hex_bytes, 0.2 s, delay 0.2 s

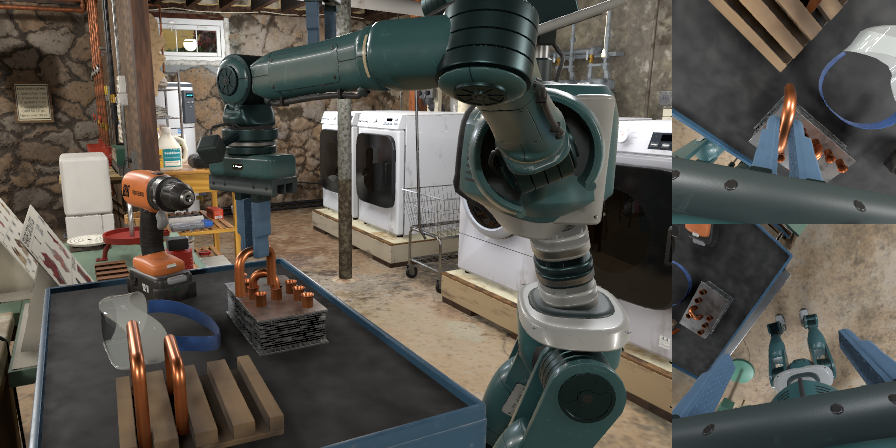R -24 -102 1116, 0 100 0, 23 0 97, 110. L -107 186 722, 0 100 -1, -80 1 60, 11. Base. Camera 344, 0 21 98, 100 1 0

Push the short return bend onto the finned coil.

80080080080080080000070289B8108038099B5FFF800800800
